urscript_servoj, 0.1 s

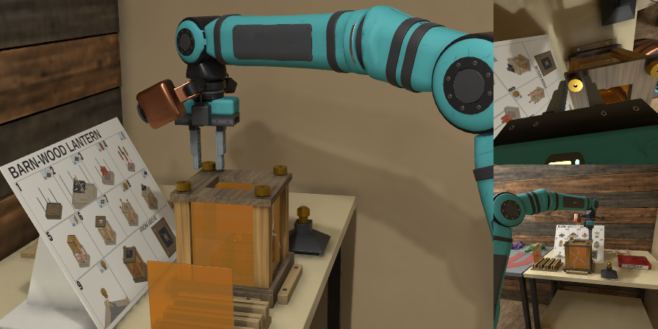R joints 22 14 77 0 88 -122, 752 -277 205, 0 0 -100, -98 -18 0, 33. Camera 159 847 518, 40 -88 -24, -91 -41 -2
servoj([0.3806, 0.2518, 1.3508, -0.0021, 1.5387, -2.1370])
rq_move(178)

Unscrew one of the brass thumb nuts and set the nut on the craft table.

servoj([0.3819, 0.2527, 1.3507, 0.0012, 1.5400, -1.5101])
